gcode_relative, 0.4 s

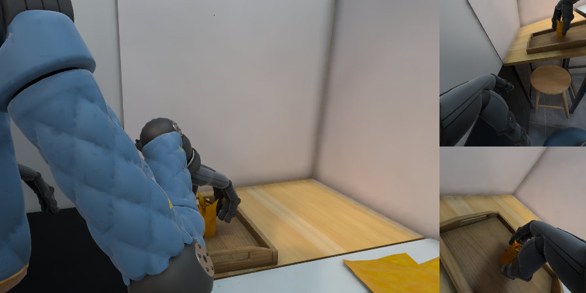R 459 -277 798, 11 5 -99, 88 -47 7, 44, tips 16 16 124, 26 77 125, 6 77 124, -15 77 121. L 313 74 793, -11 -21 -97, -98 19 7, 96, tips 17 13 122, 29 -106 123, 6 -107 125, -18 -107 121. Camera -230 -631 1123, 88 41 -23, 43 -90 0

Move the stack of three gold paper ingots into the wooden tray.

T1 G91 G1 X-0.2 Y-0.7 Z58.1 A0.0 B0.0 C0.0 S53.2
T1 M100 (thumb) -0.1 -3.8 0.3
T1 M100 (index) 0.4 4.3 0.0
T1 M100 (middle) 0.0 3.4 0.4
T1 M100 (ring) -0.3 3.8 0.0
